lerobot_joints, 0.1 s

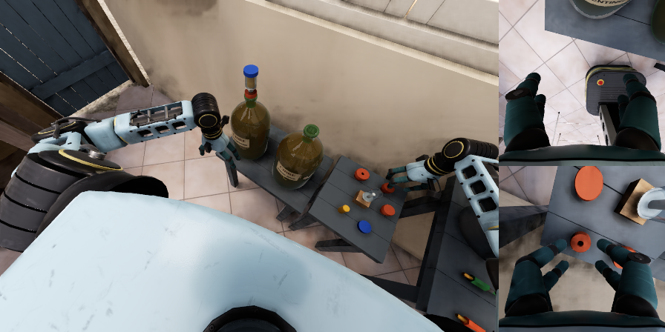R joints 50 45 -52 62 63 -83 -93, 543 -389 80, 0 0 -100, -21 98 0, 41, tips 19 -29 131, 19 29 131, -19 29 131, -19 -29 131. L joints 18 64 -38 128 60 -92 140, 350 257 130, 0 0 -100, 0 -100 0, 112, tips 19 66 131, 19 -66 131, -19 -66 131, -19 66 131. Torso joints 527. Base. Camera 110 26 666, 41 19 -89, 42 -91 0
{"right_j1.pos": 49.8, "right_j2.pos": 44.8, "right_j3.pos": -52.3, "right_j4.pos": 61.6, "right_j5.pos": 63.0, "right_j6.pos": -82.8, "right_j7.pos": -92.9, "right_grip.pos": 37, "right_thumb_x.pos": 18.6, "right_thumb_y.pos": -28.5, "right_thumb_z.pos": 130.7, "right_index_x.pos": 18.6, "right_index_y.pos": 28.7, "right_index_z.pos": 130.7, "right_middle_x.pos": -18.6, "right_middle_y.pos": 28.7, "right_middle_z.pos": 130.7, "right_ring_x.pos": -18.6, "right_ring_y.pos": -28.7, "right_ring_z.pos": 130.7, "left_j1.pos": 18.1, "left_j2.pos": 63.9, "left_j3.pos": -37.6, "left_j4.pos": 128.2, "left_j5.pos": 60.1, "left_j6.pos": -92.4, "left_j7.pos": 140.1, "left_grip.pos": 100, "left_thumb_x.pos": 18.6, "left_thumb_y.pos": 66.1, "left_thumb_z.pos": 131.1, "left_index_x.pos": 18.6, "left_index_y.pos": -66.1, "left_index_z.pos": 131.1, "left_middle_x.pos": -18.6, "left_middle_y.pos": -66.1, "left_middle_z.pos": 131.1, "left_ring_x.pos": -18.6, "left_ring_y.pos": 66.1, "left_ring_z.pos": 131.0, "t1.pos": 526.9, "forward.pos": 0.0, "left.pos": 0.0, "turn_left.pos": 0.0}

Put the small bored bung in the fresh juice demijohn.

{"right_j1.pos": 50.0, "right_j2.pos": 45.2, "right_j3.pos": -52.4, "right_j4.pos": 62.4, "right_j5.pos": 63.3, "right_j6.pos": -83.2, "right_j7.pos": -92.5, "right_grip.pos": 37, "right_thumb_x.pos": 18.6, "right_thumb_y.pos": -28.7, "right_thumb_z.pos": 130.8, "right_index_x.pos": 18.6, "right_index_y.pos": 29.1, "right_index_z.pos": 130.8, "right_middle_x.pos": -18.6, "right_middle_y.pos": 29.1, "right_middle_z.pos": 130.8, "right_ring_x.pos": -18.6, "right_ring_y.pos": -29.1, "right_ring_z.pos": 130.8, "left_j1.pos": 18.4, "left_j2.pos": 64.2, "left_j3.pos": -37.2, "left_j4.pos": 128.5, "left_j5.pos": 60.8, "left_j6.pos": -92.8, "left_j7.pos": 140.1, "left_grip.pos": 100, "left_thumb_x.pos": 18.6, "left_thumb_y.pos": 66.1, "left_thumb_z.pos": 131.1, "left_index_x.pos": 18.6, "left_index_y.pos": -66.1, "left_index_z.pos": 131.1, "left_middle_x.pos": -18.6, "left_middle_y.pos": -66.1, "left_middle_z.pos": 131.1, "left_ring_x.pos": -18.6, "left_ring_y.pos": 66.1, "left_ring_z.pos": 131.0, "t1.pos": 511.9, "forward.pos": 0.0, "left.pos": -0.1, "turn_left.pos": 0.0}
